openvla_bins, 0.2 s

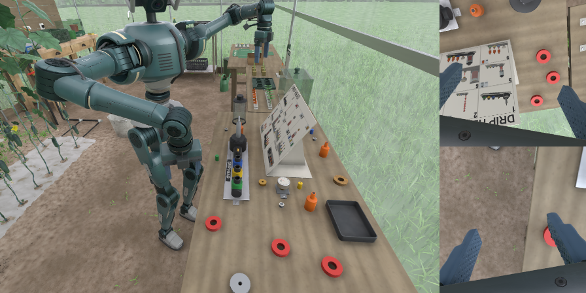R -114 82 706, -5 68 74, 97 -14 20, 76. L 204 -437 1105, 1 83 56, 49 -49 72, 110. Base. Camera 648, -1 -83 -56

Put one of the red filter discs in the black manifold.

150 165 135 141 163 154 176 128 128 128 128 128 128 255 128 128 128
